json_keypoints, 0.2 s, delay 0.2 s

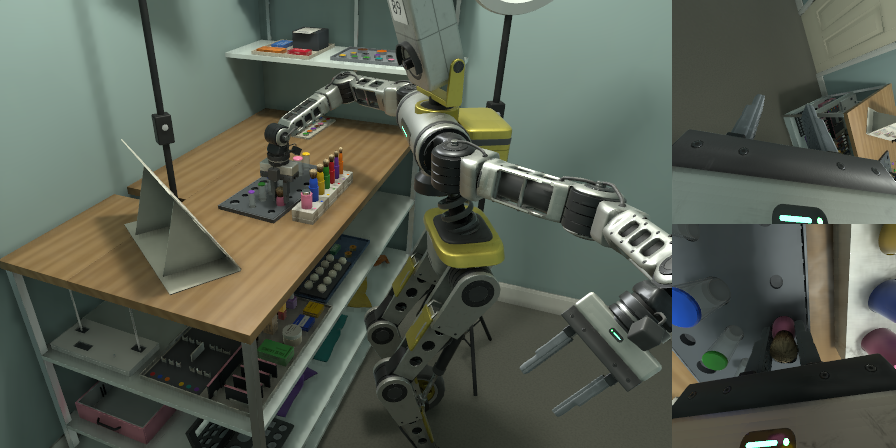R 434 -309 837, 0 0 -100, -89 45 0, 28. L 63 757 1089, 71 4 -70, 45 -80 41, 50. Base. Camera 360 1239 1606, -6 -87 -49, -100 7 0
{"right": {"points": [433.6, -308.7, 956.7, 455.3, -319.4, 836.7, 412.6, -297.8, 836.6]}, "left": {"points": [-22.8, 751.5, 1172.9, 78.6, 728.9, 1103.3, 47.0, 784.8, 1074.7]}, "base": [0.0, 0.0, 0.000]}

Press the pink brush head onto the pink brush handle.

{"right": {"points": [421.5, -297.2, 1021.9, 438.9, -305.8, 901.9, 404.8, -288.5, 901.9]}, "left": {"points": [-22.8, 751.7, 1172.6, 78.6, 729.1, 1103.0, 47.0, 785.0, 1074.3]}}
